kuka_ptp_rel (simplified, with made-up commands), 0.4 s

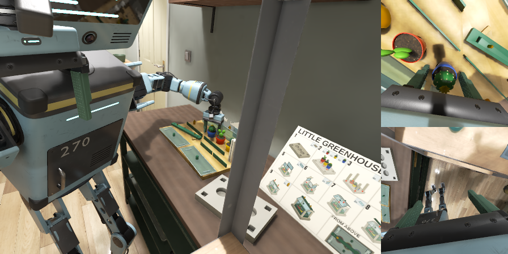R joints 153 46 -84 103 -51 115 -112, 367 -228 466, 0 0 -100, 0 -100 0, 110. L joints 135 112 -121 98 -99 81 -101, 256 657 45, 0 0 -100, -100 0 0, 72. Torso joints 442. Base. Camera 657 -350 600, -43 79 -44, 86 50 7

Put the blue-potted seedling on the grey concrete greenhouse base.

L: GRIP(48.0)
